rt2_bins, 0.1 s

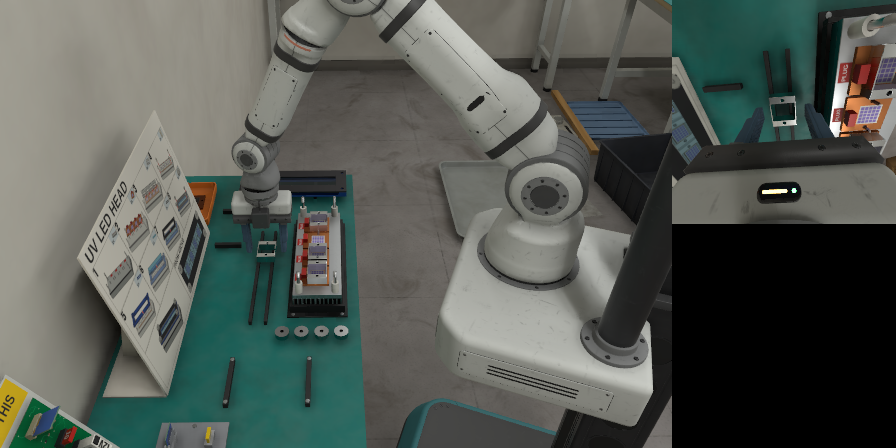R 553 8 836, 0 0 -100, -93 -37 0, 58. Base. Camera 86 811 1600, 29 -74 -61, -93 -36 -1

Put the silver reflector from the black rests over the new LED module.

0 128 128 127 128 128 128 129 128 128 128
